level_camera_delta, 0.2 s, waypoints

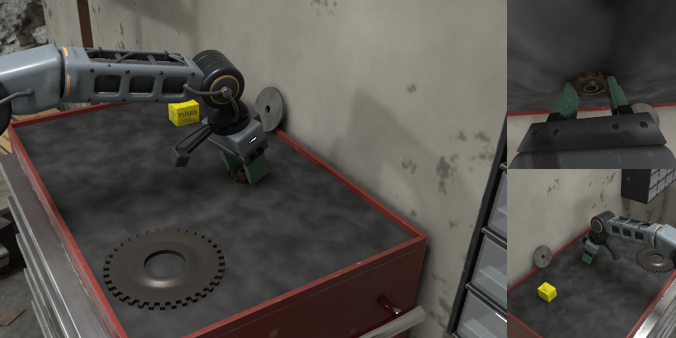R -1 507 852, 26 94 22, -66 0 75, 48. Camera 525, 1 52 86, 100 -2 0

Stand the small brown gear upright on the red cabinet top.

R501488500500500500490
